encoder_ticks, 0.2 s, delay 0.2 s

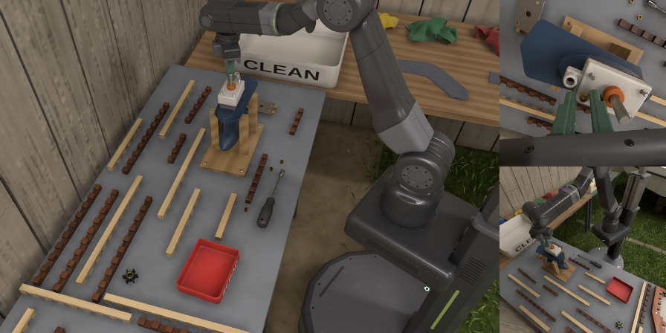R joints -9 43 60 0 77 138, 661 33 268, -1 0 -100, -78 62 0, 16. Torso joints 439. Base. Camera -104 866 1115, 43 -52 -74, -77 -64 0
1942,2542,2733,2047,2919,3617,16,439,0,0,2048

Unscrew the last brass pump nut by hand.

1941,2543,2739,2045,2912,3618,0,439,0,0,2048
